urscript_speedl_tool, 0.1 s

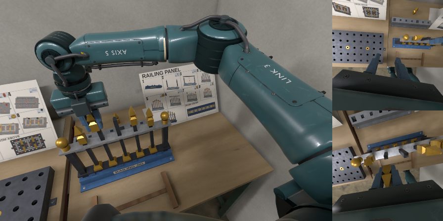R -203 323 296, 0 100 0, 94 0 35, 20. L -377 235 155, -7 94 34, 98 0 19, 43. Base. Head -21 42. Camera 631, 0 67 74, 100 0 0

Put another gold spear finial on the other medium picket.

speedl(in_tool([0.048, -0.008, 0.042, 0.00, 0.00, 0.00]), a=5) # right
rq_move(255) # right
speedl(in_tool([0.000, 0.000, 0.000, 0.00, 0.00, 0.00]), a=5) # left
rq_move(156) # left
set_base([0.000, 0.000, 0.00])
set_head([0.00, 0.00])
